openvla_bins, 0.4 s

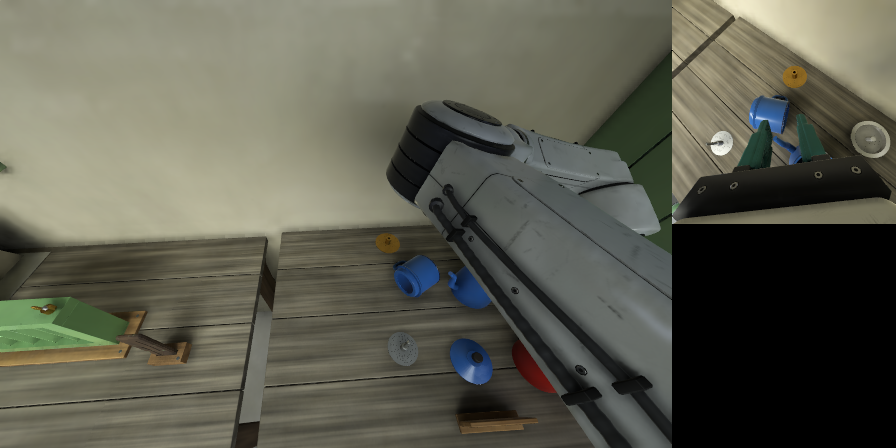R 315 43 531, -48 25 84, 59 -62 52, 36. Base. Head -10 50. Camera 653, 0 -64 -77

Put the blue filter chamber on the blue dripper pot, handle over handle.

133 120 149 140 84 88 98 128 128 128 128 128
